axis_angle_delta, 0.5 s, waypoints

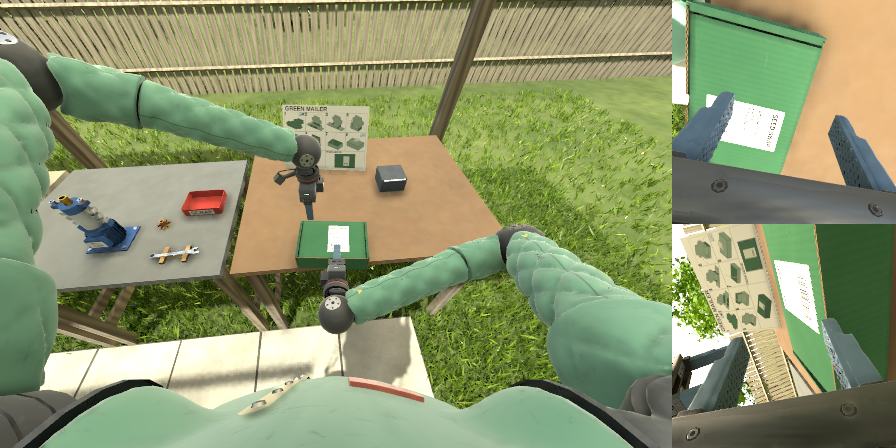R 526 -3 125, 95 -1 -31, -31 0 -95, 62. L 681 83 196, 0 0 -100, 100 -1 0, 80. Base. Head 0 50. Camera 142 0 755, 64 0 -77, 0 -100 0

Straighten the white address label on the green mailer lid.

right position: -1.0 1.4 -6.7; rotation: -0.10 0.31 -0.95 0.5; gripper: 0.0
left position: -0.1 0.0 0.0
base: 0.0 0.0 0.0
head: 0.1 0.0
